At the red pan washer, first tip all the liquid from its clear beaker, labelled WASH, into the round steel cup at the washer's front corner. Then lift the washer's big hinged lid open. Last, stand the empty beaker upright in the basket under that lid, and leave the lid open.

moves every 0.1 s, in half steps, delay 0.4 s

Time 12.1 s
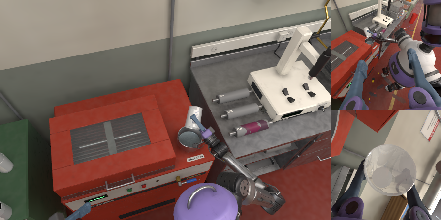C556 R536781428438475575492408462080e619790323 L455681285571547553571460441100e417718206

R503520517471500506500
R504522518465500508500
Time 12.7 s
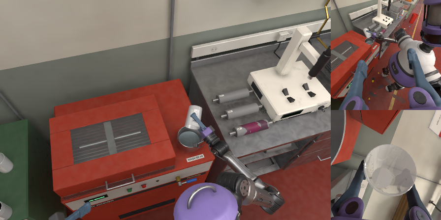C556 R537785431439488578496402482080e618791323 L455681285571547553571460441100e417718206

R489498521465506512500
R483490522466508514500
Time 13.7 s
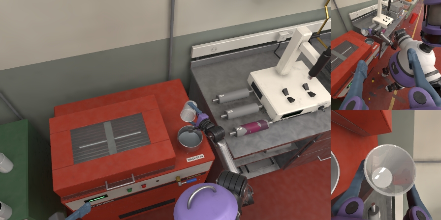C556 R530785442444525579520412542080e592807332 L455681285570547553571460441100e417718206

R479516523464508515500
R480520521466508516500
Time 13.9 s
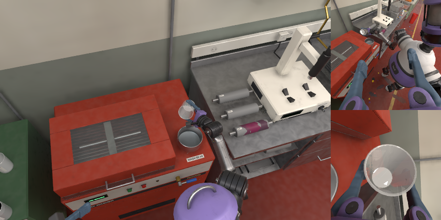C556 R527785446445533576528421555080e584808340 L455681285570547553571460441100e417718206

R482526516467508515500
R485530514467508515500
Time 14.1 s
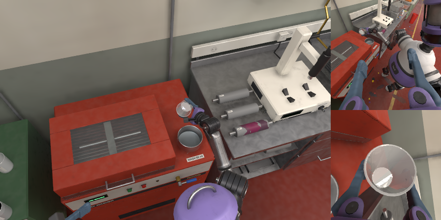C556 R525786448445538574533428561080e581808343 L455681285570547553571460441100e417718206

R486532511467508515500
R489534509466508514500
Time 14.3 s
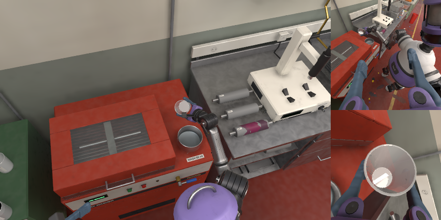C556 R522788451445546569541442571080e576807350 L455681285570547553571460441100e417718206

R491536505466508514500
R495536503467508515500
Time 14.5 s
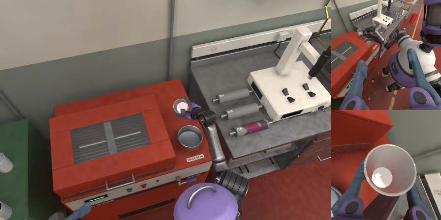C556 R521791452444550566544451575080e574807351 L455681285571547553571460441100e417718206

R497536502467508515500
R497538499469508514500e477498509
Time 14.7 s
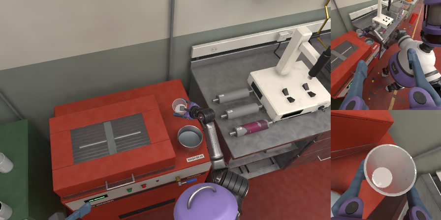C556 R519795454443556559550467580080e570806355 L455681285571547553571460441100e417718206

R499542498477506509500e481502500
R499544498487504506500
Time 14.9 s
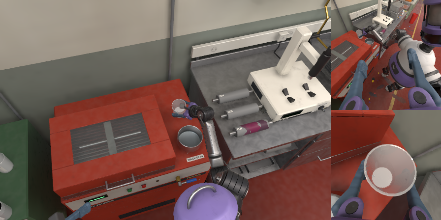C556 R519800454441560554555481582080e568805356 L455681285571547553571460441100e417718206

R500542500
R500536500
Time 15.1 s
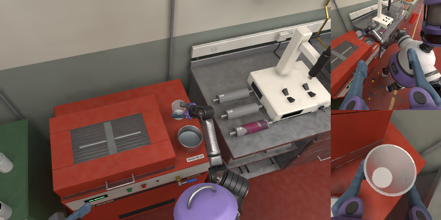C556 R518804454439563548558494581080e566805357 L455681285571547553571460441100e417718206

R500520500
R500506500
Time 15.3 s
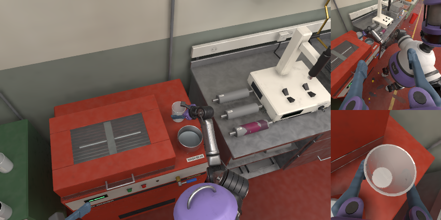C556 R518807454438564546559499581080e565805357 L455681285571547553571460441100e417718206

hold
hold
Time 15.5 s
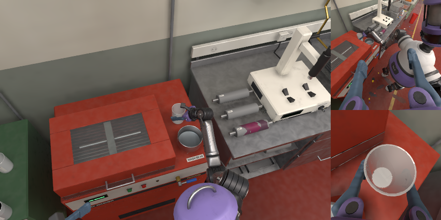C556 R518813454438564545559500581080e565806355 L455681285571547553571460441100e417718206

R500504500500500500520
hold
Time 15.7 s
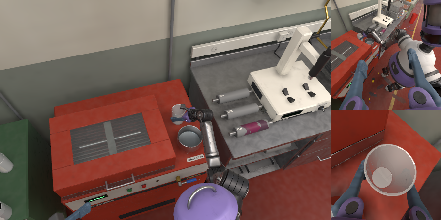C556 R518813454438564546559500581080e565806355 L455681285571547553571460441100e417718206

hold
hold
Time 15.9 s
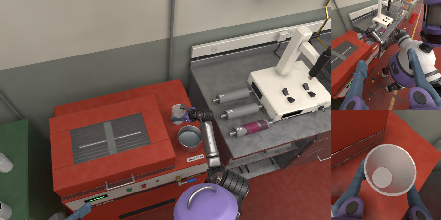C556 R518813454438564546559500581080e565806355 L455681285571547553571460441100e417718206

R511484491
R528458476e513502494
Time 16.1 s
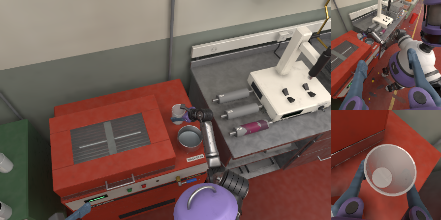C556 R518814454438564545559500581096e565806355 L455681285571547553571460441100e417718206

R533434461e516502492
R525420449e516502492
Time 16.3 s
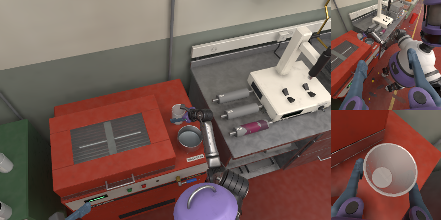C556 R518814454438564545559500581100e565806355 L455681285571547553571460441100e417718206

R507414439500498500500e510500496
R484416435500496500500e499498503
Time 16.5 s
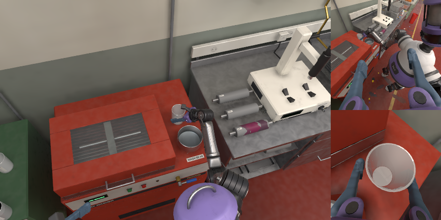C556 R520811453438564546559500581100e566806354 L455681285571547553571460441100e417718206

R462420434502488499494e493496511
R447426436506476499500e496490521
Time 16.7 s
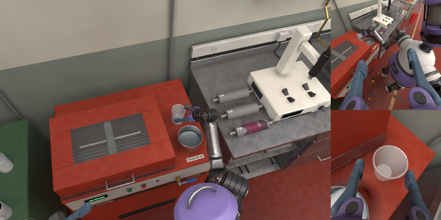C556 R523803448438564546559500581100e567807353 L455681285571547553571460441100e417718206

R435430437509468499480e505486527
R427436435512466500500e505484532
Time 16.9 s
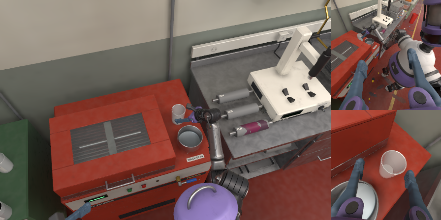C556 R524794441438564546559499581100e569807353 L455681285571547553571460441100e417718206

R425444431512466500485e504484533
R424452427512466500500e498484532
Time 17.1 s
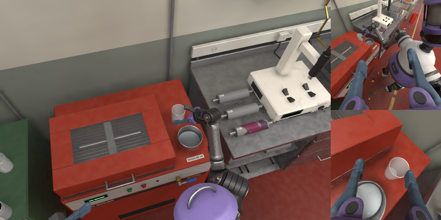C556 R519785434436564543554498584100e568806353 L455681285571547553571460441100e417718206

R425458424512466500484e497484530
R425466419511466498500e489486523
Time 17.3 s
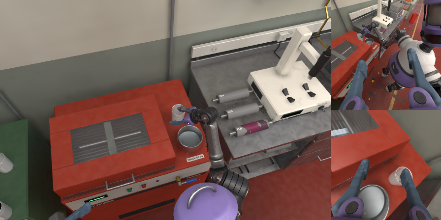C556 R512778427431562538544494590080e568805356 L455681285571547553571460441100e417718206

R427476416509466499485e477490516
R429482412510464501500e473496510
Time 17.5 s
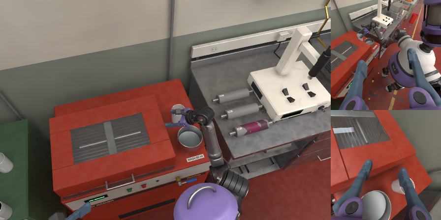C556 R501771417427561530529488595065e569803361 L455681285571547553571460441100e417718206

R430490409512464500495e471498506
R432496408512466500500e470498504
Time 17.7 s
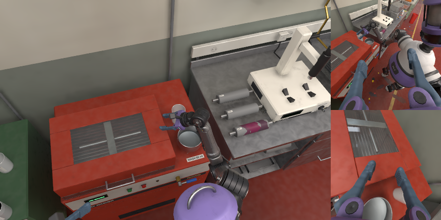C556 R493768409424561523517484597050e568801364 L455681285571547553571460441100e417718206

R435502406512466500500e469500500
R437508405509466499500e467502497
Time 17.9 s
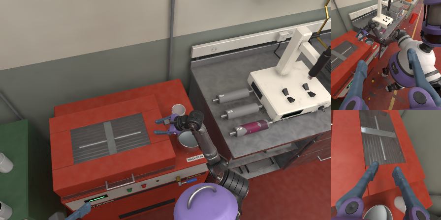C556 R488766402422560518508481598036e566800365 L455681285571547553571460441100e417718206

R439514404507472500500e465506489
R441520405504484500500e465512477
